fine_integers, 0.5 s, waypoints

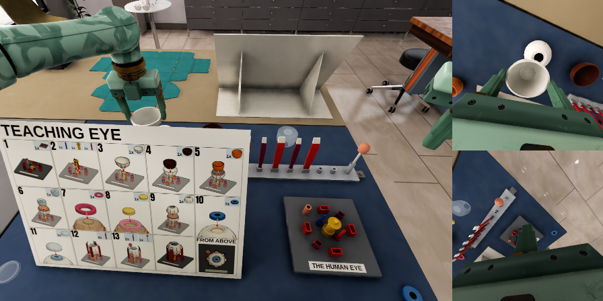R 455 -354 223, 0 -2 -100, -57 -82 1, 0. L 637 234 123, -1 1 -100, 12 -99 -1, 82. Base. Camera 181 2 486, 67 2 -74, 3 -100 0
45469,-35363,22336,29858,-9320,109,0,63682,23413,12283,-31249,-1857,195,8212,0,0,0

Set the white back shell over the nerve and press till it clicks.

45525,-35348,22301,29859,-9319,96,0,63731,23425,12251,-31251,-1855,196,7200,-73,-10510,-49
